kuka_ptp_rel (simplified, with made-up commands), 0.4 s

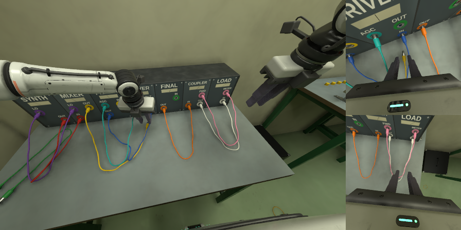R joints 106 74 -81 118 -86 98 -136, 429 -344 216, 29 0 -96, 0 -100 0, 30. L joints 104 22 -114 93 87 -63 63, 545 71 51, 29 -5 -96, -17 -99 0, 30. Torso joints 360. Base. Head -8 45. Camera 151 -11 472, 70 -9 -71, -13 -99 0

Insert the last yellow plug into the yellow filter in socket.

R: PTP_REL {A1 -0.01, A2 0.04, A3 0.00, A4 -0.01, A5 0.00, A6 -0.02, A7 -0.05}
L: PTP_REL {A1 -1.60, A2 1.82, A3 -0.39, A4 -0.05, A5 -0.94, A6 1.12, A7 -1.70}
